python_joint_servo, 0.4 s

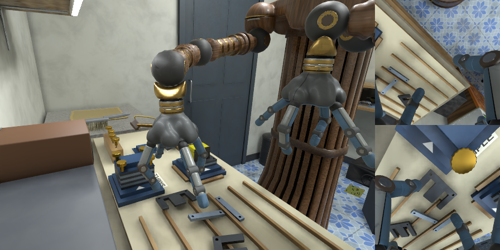R joints -11 81 -88 46 86 -81 -123, 759 239 84, -3 9 -100, -100 1 3, 88, tips 0 -54 179, 146 0 158, 0 54 178, -146 0 158. L joints 82 90 -92 137 89 -88 58, 463 367 185, 0 0 -100, -100 -6 0, 88, tips 0 54 179, 146 0 157, 0 -54 179, -146 0 158. Torso joints 365. Camera 951 688 391, -42 -85 -31, -90 44 2
right.servo_j([-0.198, 1.407, -1.533, 0.800, 1.495, -1.422, -2.141])
right.gripper.move(0.088)
right.move_thumb(0.000, -0.054, 0.179)
right.move_index(0.146, 0.000, 0.158)
right.move_middle(0.000, 0.054, 0.178)
right.move_ring(-0.146, 0.000, 0.158)
left.servo_j([1.423, 1.577, -1.607, 2.383, 1.545, -1.540, 1.017])
left.gripper.move(0.088)
left.move_thumb(0.000, 0.054, 0.179)
left.move_index(0.146, 0.000, 0.157)
left.move_middle(0.000, -0.054, 0.179)
left.move_ring(-0.146, 0.000, 0.158)
torso.move(0.365)

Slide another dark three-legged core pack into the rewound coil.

right.servo_j([-0.210, 1.387, -1.530, 0.772, 1.479, -1.392, -2.151])
right.gripper.move(0.089)
right.move_thumb(0.000, -0.055, 0.178)
right.move_middle(0.000, 0.054, 0.179)
right.move_ring(-0.146, 0.000, 0.157)
left.servo_j([1.424, 1.576, -1.607, 2.383, 1.546, -1.540, 1.015])
